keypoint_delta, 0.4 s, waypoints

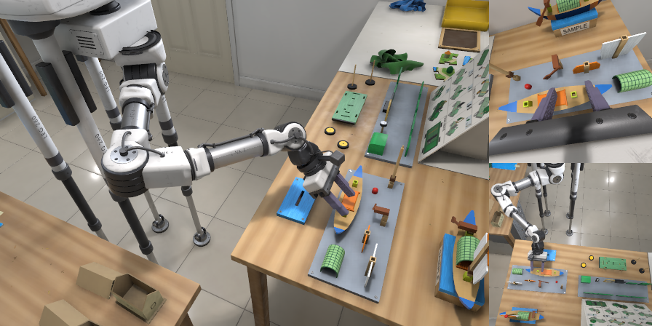R 203 659 544, 62 72 -31, -45 0 -89, 54. Base. Camera 744, -5 68 73, 100 8 0

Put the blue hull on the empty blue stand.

R500530500486502473513502527
